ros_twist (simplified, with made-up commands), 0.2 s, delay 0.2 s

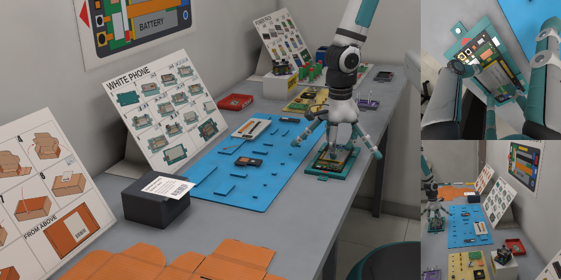R 383 185 42, 0 0 -100, -33 -95 0, 60, tips 0 -38 147, 111 -36 131, 23 30 146, -22 31 146, -112 -36 130. Base. Camera 519 1361 576, 16 -90 -39, -99 -15 -6

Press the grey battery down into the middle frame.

twist: {linear: {x: 0.000, y: -0.005, z: -0.001}, angular: {x: 0.00, y: 0.00, z: 0.00}}
gripper: {position: 0.060}
thumb: {thumb_x: 0.000, thumb_y: 0.000, thumb_z: 0.000}
index: {index_x: 0.000, index_y: 0.000, index_z: 0.000}
middle: {middle_x: 0.000, middle_y: 0.000, middle_z: 0.000}
ring: {ring_x: 0.000, ring_y: 0.000, ring_z: 0.000}
little: {little_x: 0.000, little_y: 0.000, little_z: 0.000}
cmd_vel: {linear: {x: 0.000, y: 0.000}, angular: {z: 0.00}}
